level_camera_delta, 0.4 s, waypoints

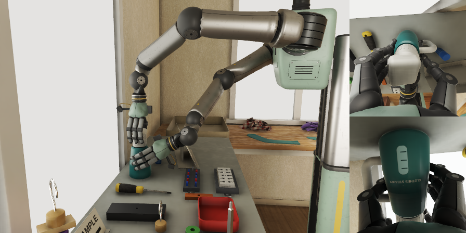R -152 365 1048, -88 45 12, -13 0 -99, 72, tips 0 -47 145, 23 47 146, 0 43 147, -23 36 146. L -144 270 1050, 0 100 0, 24 0 97, 68, tips 0 44 145, 23 -41 147, 0 -42 147, -23 -41 146. Base. Camera 436, 0 17 99, 100 0 0

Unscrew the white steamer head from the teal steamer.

R500500500500499501485t500542489i500470496m500472495r500481496 L499500500500504500487t500489500i500517500m500503500r500517500 B500500500
